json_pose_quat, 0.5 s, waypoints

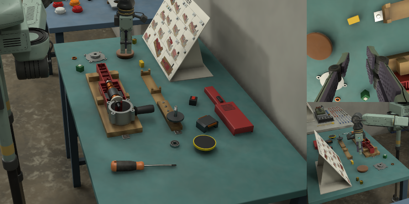R 614 193 98, -1 -1 -100, -25 -97 1, 32. Base. Camera 178 -1494 974, 26 79 -55, 95 -30 3
{"arm": {"position": [0.614, 0.193, 0.098], "rotation": [0.005, 0.992, -0.124, -0.004], "gripper": 0.032}, "base": [0.000, 0.000, 0.000]}

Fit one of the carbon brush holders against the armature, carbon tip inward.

{"arm": {"position": [0.671, 0.328, 0.080], "rotation": [-0.002, 0.983, 0.184, 0.000]}}
